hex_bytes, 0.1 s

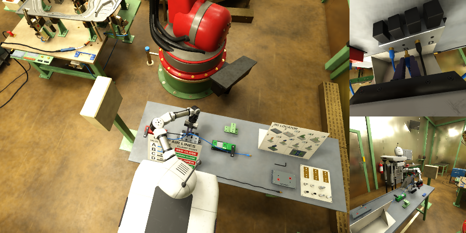R 92 1515 488, -24 71 -67, 95 2 -32, 14. Base. Camera 1615, -2 92 40, 100 2 0

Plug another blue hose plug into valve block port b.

80C7F880D7F77FA800FF9800800800
